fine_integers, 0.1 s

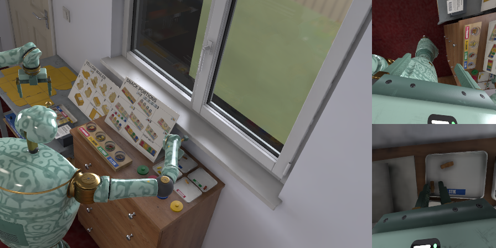R 603 -454 973, 43 -4 -90, -26 -96 -9, 23. L 339 175 1331, 0 0 -100, 61 -79 0, 110. Base. Camera -742 -743 2404, 74 15 -65, 32 -93 16
60318,-45354,97253,-30082,4311,-6841,2347,33890,17512,133132,29722,10126,-21,11000,0,0,0

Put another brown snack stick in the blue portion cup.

60364,-45364,97195,-30089,4319,-6832,847,33920,17524,133118,29723,10127,-26,11000,2,-4,1
